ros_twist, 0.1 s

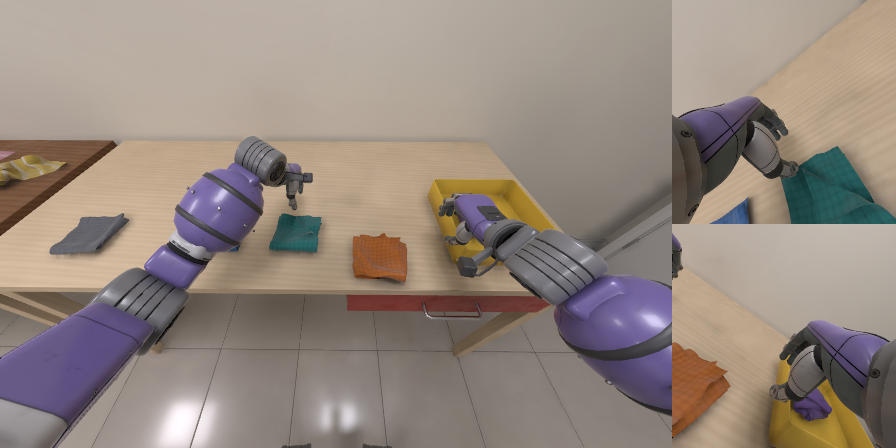R 496 -241 928, 45 1 -90, 90 1 45, 44, tips 15 17 124, 21 76 125, 4 76 125, -12 77 122. L 644 112 879, 7 -1 -100, -100 7 -7, 46, tips 15 -16 124, 21 -77 125, 4 -77 125, -13 -77 122. Base. Head 0 48. Camera 172 0 1291, 67 0 -74, 0 -100 0

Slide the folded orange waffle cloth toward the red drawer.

right_twist: {linear: {x: 0.000, y: 0.000, z: 0.000}, angular: {x: 0.00, y: 0.00, z: 0.00}}
right_gripper: {position: 0.044}
right_thumb: {thumb_x: 0.000, thumb_y: 0.000, thumb_z: 0.000}
right_index: {index_x: 0.000, index_y: 0.000, index_z: 0.000}
right_middle: {middle_x: 0.000, middle_y: 0.000, middle_z: 0.000}
right_ring: {ring_x: 0.000, ring_y: 0.000, ring_z: 0.000}
left_twist: {linear: {x: 0.000, y: 0.000, z: 0.000}, angular: {x: 0.00, y: 0.00, z: 0.00}}
left_gripper: {position: 0.046}
left_thumb: {thumb_x: 0.000, thumb_y: 0.000, thumb_z: 0.000}
left_index: {index_x: 0.000, index_y: 0.000, index_z: 0.000}
left_middle: {middle_x: 0.000, middle_y: 0.000, middle_z: 0.000}
left_ring: {ring_x: 0.000, ring_y: 0.000, ring_z: 0.000}
cmd_vel: {linear: {x: 0.000, y: -0.031}, angular: {z: 0.00}}
head: {pan: 0.00, tilt: 0.00}
